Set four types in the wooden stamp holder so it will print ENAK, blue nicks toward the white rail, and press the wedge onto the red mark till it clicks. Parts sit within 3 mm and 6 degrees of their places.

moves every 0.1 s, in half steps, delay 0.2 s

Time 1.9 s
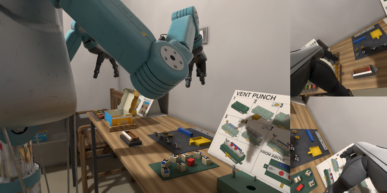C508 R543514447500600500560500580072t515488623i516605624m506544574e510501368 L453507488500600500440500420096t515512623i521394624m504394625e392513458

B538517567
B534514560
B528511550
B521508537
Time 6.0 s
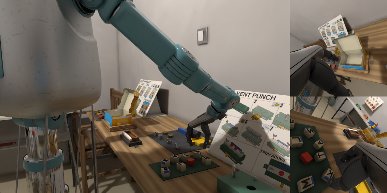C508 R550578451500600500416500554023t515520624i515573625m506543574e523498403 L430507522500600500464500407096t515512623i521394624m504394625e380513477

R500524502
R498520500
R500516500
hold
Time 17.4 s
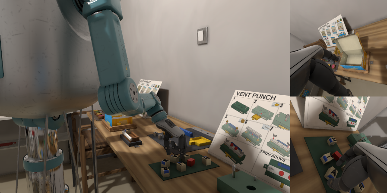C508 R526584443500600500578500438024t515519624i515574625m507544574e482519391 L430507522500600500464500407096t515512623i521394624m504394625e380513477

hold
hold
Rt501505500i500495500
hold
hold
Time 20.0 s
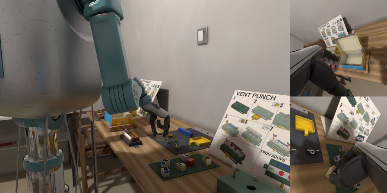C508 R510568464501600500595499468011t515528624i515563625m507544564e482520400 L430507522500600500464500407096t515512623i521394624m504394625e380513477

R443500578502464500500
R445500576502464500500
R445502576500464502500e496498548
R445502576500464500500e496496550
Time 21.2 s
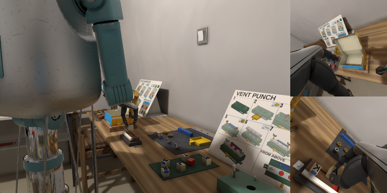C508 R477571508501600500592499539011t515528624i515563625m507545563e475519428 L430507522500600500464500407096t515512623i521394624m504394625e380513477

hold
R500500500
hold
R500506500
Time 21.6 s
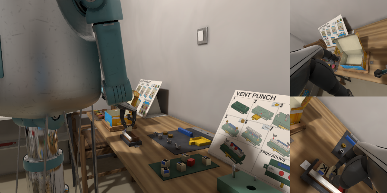C508 R477573509500600500591500541011t515528624i515563625m507545563e475519428 L430507522500600500464500407096t515512623i521394624m504394625e380513477

R502514500498500498500
R502518500
R500514500
R500510500
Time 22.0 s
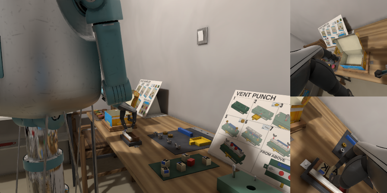C508 R477575509501600499591499541011t515528624i515563625m507545563e475519429 L430507522500600500464500407096t515512623i521394624m504394625e380513477

R500508500
R500510500
R500512500
R498512502
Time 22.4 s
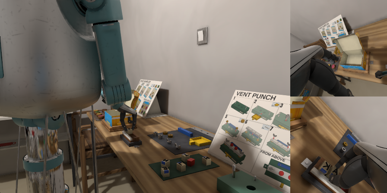C508 R477577509501600499591499541011t515528624i515563625m507545563e474519429 L430507522500600500464500407096t515512623i521394624m504394625e380513477

R498508506
R498506508
hold
hold
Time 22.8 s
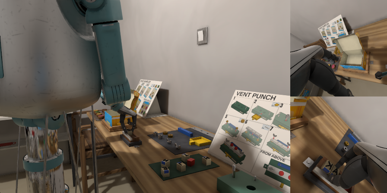C508 R477579510501600499591499541011t515528624i515563625m507545563e473518430 L430507522500600500464500407096t515512623i521394624m504394625e380513477

R500502500
hold
Rt501508498i501491497
Rt500499500i500499500
Ri500501500
Rt500499500i500502500
Rt500498500i500502500
Rt500497500i500502500
Rt500492500i500509500m500498503
Rt500494500i500508500m500499506
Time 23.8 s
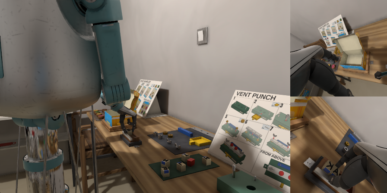C508 R476579510501600499591499541015t515525624i515566626m507545563e473518430 L430507522500600500464500407096t515512623i521394624m504394625e380513477

Rt500497500m499500507
Rm499500506
R500490500m500500505
R500474500m500499504
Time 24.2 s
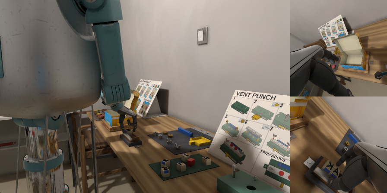C508 R477579510501600499591499541024t515519624i515573626m507544568e473518430 L430507522500600500464500407096t515512623i521394624m504394625e380513477

R509466484500498500500m500500502
R524468457500494500500m500500501e538510451
R537478429500490500500m500500501e557510426
R543488414500488500500e570502411
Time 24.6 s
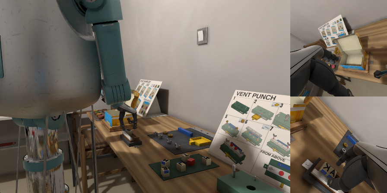C508 R478574508501600500591499542024t515520624i515574626m506543573e477519425 L430507523500600500464500407096t515512623i521394624m504394625e380513477

R548494406500486500500e570494403
R550496406498486500500e566484400
R550500406498486500500e564476400
R550500406500486502500
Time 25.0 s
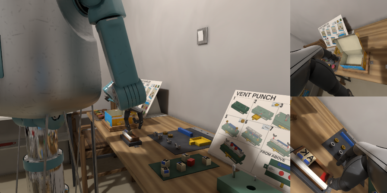C508 R486571493501600500587499549024t515520624i515574626m506543574e488519410 L430507522500600500464500407096t515512623i521394624m504394625e380513477

R550500406500486502500
R550500406500486500500
R550502406500486500500
R550502406500486500500e565418424
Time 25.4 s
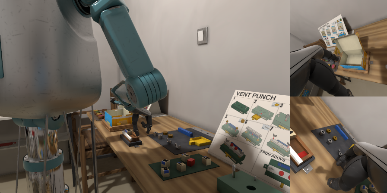C508 R497571470500600500581500559024t515520624i515574626m506543574e504509385 L430507522500600500464500407096t515512623i521394624m504394625e380513477

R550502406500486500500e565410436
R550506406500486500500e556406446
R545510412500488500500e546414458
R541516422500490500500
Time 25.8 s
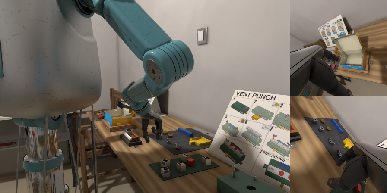C508 R508572450500600500574499567024t515520624i515574626m506543574e517490370 L430507522500600500464500407096t515512623i521394624m504394625e380513477

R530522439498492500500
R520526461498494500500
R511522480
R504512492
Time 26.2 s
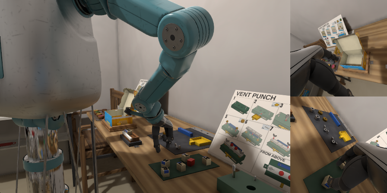C508 R515575436500600500569500572024t515520624i515574626m506543574e522481366 L430507522500600500464500407096t515512623i521394624m504394625e380513477

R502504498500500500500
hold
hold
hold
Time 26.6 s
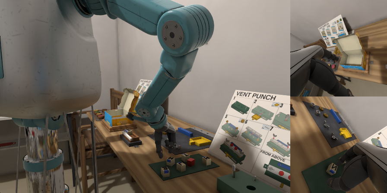C508 R517578433500600500568500573024t515520624i515574626m506543574e521480365 L430507522500600500464500407096t515512623i521394624m504394625e380513477

R508498508500498500500
R517498517500496500500
R529500523500494500500
R535500527500492500500
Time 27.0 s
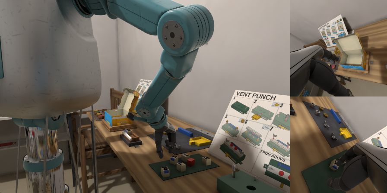C508 R518577434500600500568500574024t515520624i515574626m506543574e522480366 L430507522500600500464500407096t515512623i521394624m504394625e380513477

R531500525500492500500
R521500519500494500500
R512500508
hold
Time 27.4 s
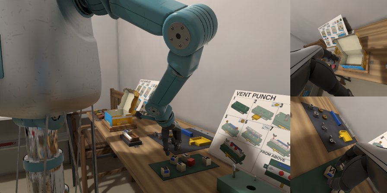C508 R524578439500600500564500577024t515520624i515574626m506543574e525480370 L430507522500600500464500407096t515512623i521394624m504394625e380513477

hold
hold
hold
R502512502500494500500
R504524504500488500500
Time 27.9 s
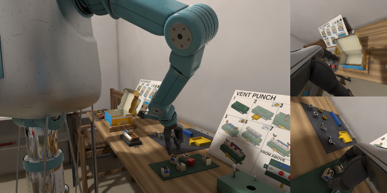C508 R525577440500600500563500578024t515520624i515574626m506543574e525479370 L430507522500600500464500407096t515512623i521394624m504394625e380513477

R504528504502490500500
R502526502
R500522500
R500516500
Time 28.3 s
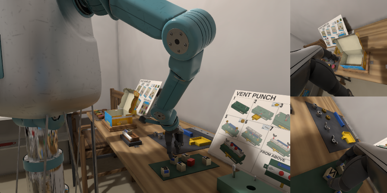C508 R525583441500600501558499581024t515520624i515574626m506543574e523483370 L430507522500600500464500407096t515512623i521394624m504394625e380513477

R500508500
hold
hold
Rt500502501i500497500
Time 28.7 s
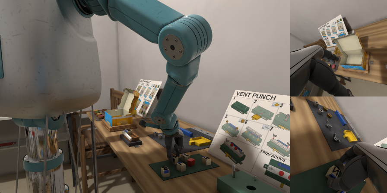C508 R525585441500600501558499581024t515520624i515574626m506543574e522485370 L430507522500600500464500407096t515512623i521394624m504394625e380513477

Rt500504501i500494500
Rt500504500
Rt500506500i500494500
Rt500506500i500494500
Ri500494500
Rt500505500i500494500
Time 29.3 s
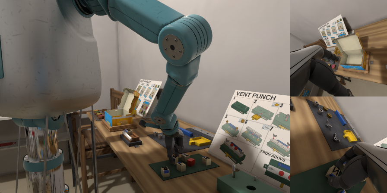C508 R525585441500600501558499581015t515525625i515568626m506543574e522485370 L430507522500600500464500407096t515512623i521394624m504394625e380513477

Rt500504499i500496499
Rt501510497i502490497m500500498
Rt502516495i503484494m500500497
R500498500t502518495i503483494
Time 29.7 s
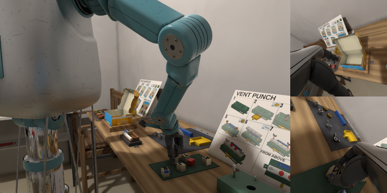C508 R525585441500600501558499581011t515527625i515564626m506543574e522485370 L430507522500600500464500407096t515512623i521394624m504394625e380513477

R500482500i502483494m500500497
R498464502t502518495m500500497
R492446512500502500500m500500497e530460509
R481438525498506500500m500500497
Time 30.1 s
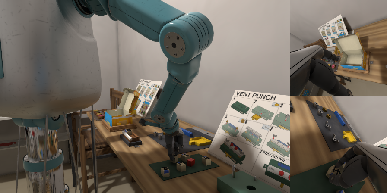C508 R525581441500600501559499581010t515528624i515563625m506543570e524482370 L430507522500600500464500407096t515512623i521394624m504394625e380513477

R466446549498512500500
R451462568500516500500m500500497
R441476578500518500500
R439486582500520500500m500500497
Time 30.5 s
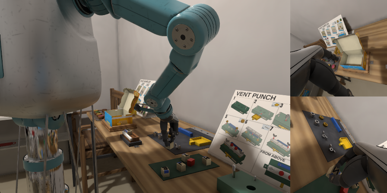C508 R519570450500600500565500576010t515528624i515563625m507543567e526483374 L430507522500600500464500407096t515512623i521394624m504394625e380513477

R439494584500520500500
R439498586500520500500e437590568
R439500584500518500500m500501498
R439500584500518500500
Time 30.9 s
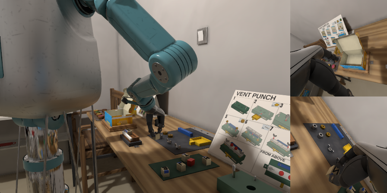C508 R506568468500600500575500566010t515528624i515563625m507543564e513503384 L430507522500600500464500407096t515512623i521394624m504394625e380513477

R437500584500520500500
R437500586500520500500
R439502584500520500500e430536595
R441504582502520500500e432522595
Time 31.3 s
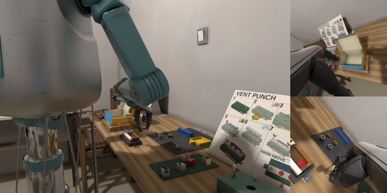C508 R493568485500600500584500555011t515528624i515563625m507544563e498516403 L430507522500600500464500407096t515512623i521394624m504394625e380513477

R445506574502518500500e437512586
R454508562500514500500
R468516541500510500500
R483522521
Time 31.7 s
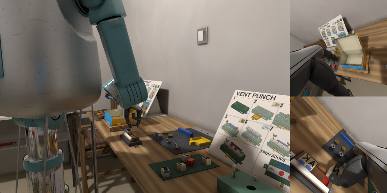C508 R481570501500600500590500543011t515528624i515563625m507544563e484519421 L430507522500600500464500407096t515512623i521394624m504394625e380513477

R494516508502502500500
hold
hold
hold
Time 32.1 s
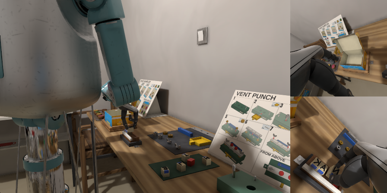C508 R479573504500600500591500541011t515528624i515563625m507544563e481519424 L430507522500600500464500407096t515512623i521394624m504394625e380513477

R502510500498500500500
R502520502496500500500
R502518502
R500512502
R500508500
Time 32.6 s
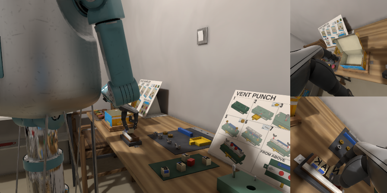C508 R479575504500600499591500541011t515528624i515563625m507544563e480519425 L430507522500600500464500407096t515512623i521394624m504394625e380513477

R498510500
R500512500
R500512502
R498508504
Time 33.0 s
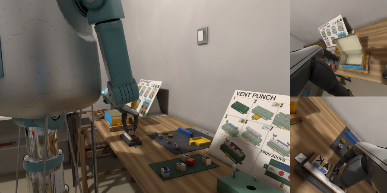C508 R479577504500600499591500541011t515528624i515563625m507544563e480519426 L430507522500600500464500407096t515512623i521394624m504394625e380513477

R498506506
R498504504
hold
hold
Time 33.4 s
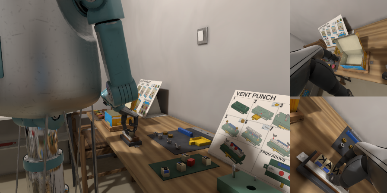C508 R479579505500600499591500541011t515528624i515563625m507544563e479519427 L430507522500600500464500407096t515512623i521394624m504394625e380513477

Rt500510498i501492498
Rt500499500i500499500
Ri500501500
Rt500498500i500501500
Rt500498500i500502500
Rt500497500i500502500
Rt500493500i500509500m500500503
Rt500494500i500511500m500498507
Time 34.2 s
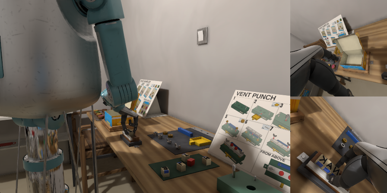C508 R479579505500600499591500541015t514525625i515566625m507544563e479519427 L430507522500600500464500407096t515512623i521394624m504394625e380513477

Rt501496500i501511500m500499509
Rt501499500i500503500m500499507
Ri500499500m500501505
hold
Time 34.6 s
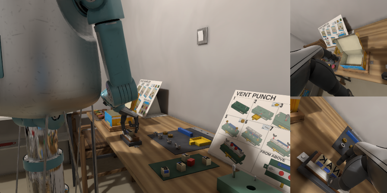C508 R479579505500600499591500541025t515519625i516577625m507543571e479519427 L430507522500600500464500407096t515512623i521394624m504394625e380513477

R500490500i500498500
R502472500
R509464482500492500500
R520468451500476500500
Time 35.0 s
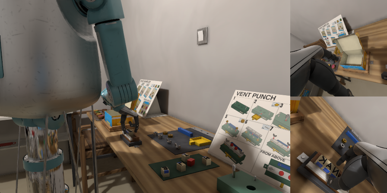C508 R479577505500600499591500541024t515519625i515574625m507544574e480519426 L430507522500600500464500407096t515512623i521394624m504394625e380513477

R533480419500464500500e580496403
R542488402500456500500e599480386
R544494394500452500500e605460380
R544498394500450500500
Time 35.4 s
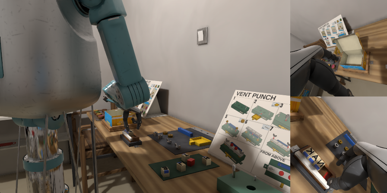C508 R485572491501600499579500561024t515519625i515574625m507544574e494517408 L430507522500600500464500407096t515512623i521394624m504394625e380513477

R544500394500450500500
R544500394500450502500
R544500394500452502500
R544500394500452500500
